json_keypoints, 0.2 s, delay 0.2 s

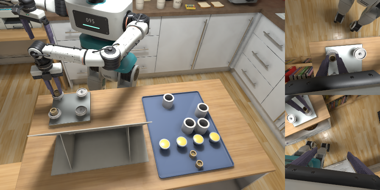R 259 -259 232, 0 0 -100, 0 -100 0, 128. L 457 -63 91, 0 0 -100, -56 83 0, 28. Base. Camera 928 561 837, -63 -20 -75, -35 93 5
{"right": {"points": [259.2, -259.5, 351.9, 259.0, -185.4, 231.9, 259.1, -333.4, 231.8]}, "left": {"points": [456.9, -62.4, 210.9, 443.3, -42.7, 90.9, 470.5, -82.5, 90.9]}, "base": [0.0, 0.0, 0.000]}

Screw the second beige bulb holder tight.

{"right": {"points": [259.4, -259.3, 352.1, 259.3, -185.2, 232.2, 259.3, -333.2, 232.1]}, "left": {"points": [457.0, -62.5, 210.9, 462.3, -43.2, 90.9, 451.5, -82.0, 90.9]}}
